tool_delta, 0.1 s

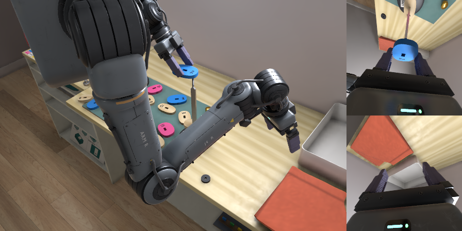R 268 661 648, 32 94 12, -37 0 93, 94. L -5 600 941, 50 82 -29, 50 0 86, 60. Base. Camera 948, -5 65 75, 100 7 0

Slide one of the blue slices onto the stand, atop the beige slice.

R500500500 L482502517495500492490 B500500500
